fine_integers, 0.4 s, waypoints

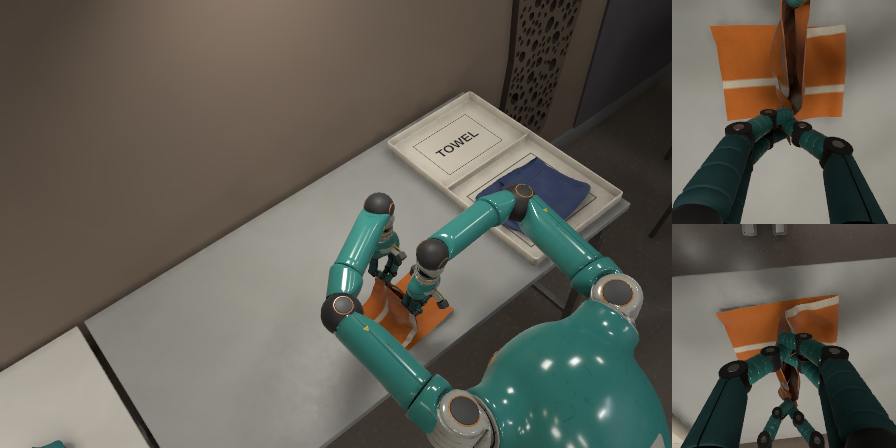R 413 57 940, 10 6 -99, -2 100 6, 0, tips 0 0 143, 12 2 145, -12 4 147. L 541 59 935, -17 6 -98, 0 100 6, 0, tips 0 6 145, 12 2 146, -12 -1 146. Base. Camera -257 657 2367, 55 -32 -77, -57 -82 -7
41254,5672,93969,-249,30373,957,0,0,27,14264,1152,154,14482,-1151,449,14654,54053,5852,93451,5,-29708,-837,0,0,589,14523,1151,170,14563,-1152,-114,14650,0,0,0

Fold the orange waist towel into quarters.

41328,2591,91171,-462,30343,1748,0,0,599,13994,1152,-390,14277,-1152,-358,14282,54114,2636,90512,-56,-29795,-1545,0,0,-2019,12864,1151,2029,13441,-1152,2025,13424,0,-5,0
